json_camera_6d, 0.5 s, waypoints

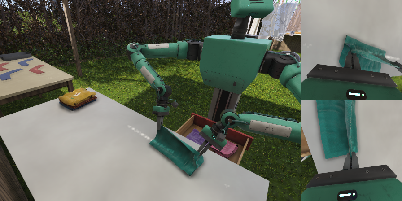R 48 153 884, -12 99 4, -57 -3 -82, 3. L 230 243 731, -50 80 32, -72 -59 36, 3. Base. Camera 1461, 3 -87 -49
{"right": {"position": [0.048, 0.153, 0.884], "rotation": [0.813, 0.118, -0.570, -0.570, -0.035, -0.821], "gripper": 0.003}, "left": {"position": [0.230, 0.243, 0.731], "rotation": [-0.480, 0.049, -0.876, -0.719, -0.594, 0.361], "gripper": 0.003}, "base": [0.000, 0.000, 0.000]}

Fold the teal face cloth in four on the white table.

{"right": {"position": [0.074, 0.169, 0.924], "rotation": [0.842, 0.125, -0.524, -0.478, -0.276, -0.834], "gripper": 0.000}, "left": {"position": [0.252, 0.262, 0.767], "rotation": [-0.413, -0.153, -0.898, -0.677, -0.608, 0.415], "gripper": 0.001}, "base": [0.000, 0.000, 0.000]}
